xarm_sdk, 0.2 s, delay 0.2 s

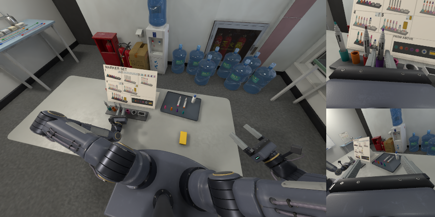R 312 -279 288, 73 68 -11, 64 -73 -24, 110. L 411 437 65, 97 25 -5, 25 -97 0, 24. Base. Head 14 56. Camera 40 18 759, 54 14 -83, 24 -97 0
right.set_servo_cartesian([312.1, -278.9, 287.7, -114.8, -74.5, -22.9])
right.set_gripper_position(850)
left.set_servo_cartesian([410.7, 437.4, 65.0, 178.8, -87.3, 15.7])
left.set_gripper_position(185)
base.move(0.0, 0.0, 0.0)
head.move(14.0, 56.0)

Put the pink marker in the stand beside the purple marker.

right.set_servo_cartesian([312.5, -278.7, 287.8, -114.7, -74.5, -23.1])
left.set_servo_cartesian([400.0, 434.1, 67.7, 180.1, -87.2, 14.4])
left.set_gripper_position(201)
base.move(0.1, -0.1, 0.0)
head.move(13.9, 55.9)
